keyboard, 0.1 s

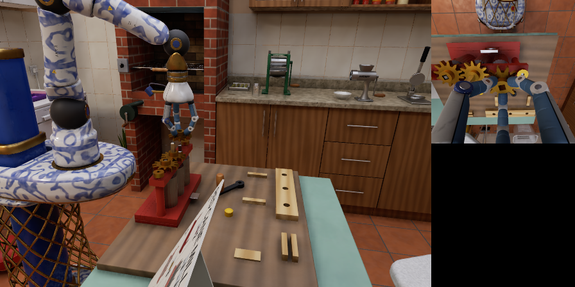R -108 272 844, 0 100 1, 67 -1 75, 22, tips 0 -19 146, 15 8 146, -18 10 146. Base. Camera 496, 0 35 94, 100 -1 0

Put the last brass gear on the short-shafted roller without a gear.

> f3 s1 x15
